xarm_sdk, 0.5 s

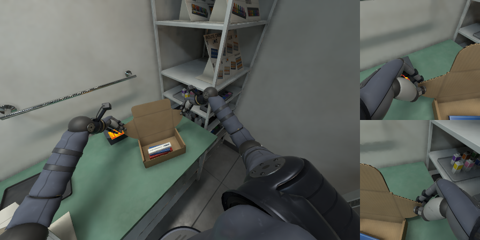R 599 -385 984, 15 55 -82, 93 -36 -7, 0, tips 15 39 125, 21 52 126, 4 55 126, -12 50 122, -28 51 109. L 658 -54 984, -5 -56 -82, -100 0 6, 0, tips 15 -40 124, 21 -52 126, 4 -54 126, -12 -48 122, -28 -50 109. Base. Head -34 42. Camera 119 -48 1442, 62 -42 -67, -56 -83 0
right.set_servo_cartesian([598.8, -384.6, 983.8, -175.5, -34.2, 66.4])
right.set_gripper_position(0)
right.move_thumb(15.1, 38.7, 124.8)
right.move_index(21.2, 52.2, 126.1)
right.move_middle(4.4, 54.9, 125.8)
right.move_ring(-12.4, 49.6, 122.2)
right.move_little(-27.9, 51.4, 109.4)
left.set_servo_cartesian([658.1, -54.1, 984.3, 175.6, -34.3, -87.3])
left.set_gripper_position(0)
left.move_thumb(15.2, -39.6, 123.9)
left.move_index(21.1, -52.0, 125.5)
left.move_middle(3.8, -54.2, 125.6)
left.move_ring(-12.2, -47.9, 122.0)
left.move_little(-27.9, -49.8, 109.4)
base.move(0.0, 0.0, 0.0)
head.move(-34.4, 41.8)

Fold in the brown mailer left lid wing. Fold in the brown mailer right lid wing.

right.set_servo_cartesian([585.1, -378.2, 984.7, -174.4, -33.8, 58.2])
right.set_gripper_position(4)
right.move_thumb(17.1, 59.7, 115.3)
right.move_index(19.6, 39.0, 120.7)
right.move_middle(4.3, 48.0, 121.9)
right.move_ring(-12.4, 47.3, 122.0)
right.move_little(-27.6, 49.2, 109.6)
left.set_servo_cartesian([643.3, -54.6, 986.2, 174.7, -33.9, -78.7])
left.move_thumb(17.2, -60.0, 115.6)
left.move_index(20.1, -40.4, 120.6)
left.move_middle(4.4, -47.6, 122.7)
left.move_ring(-12.2, -47.6, 122.0)
left.move_little(-27.7, -50.0, 109.3)
base.move(0.1, 0.0, 0.0)
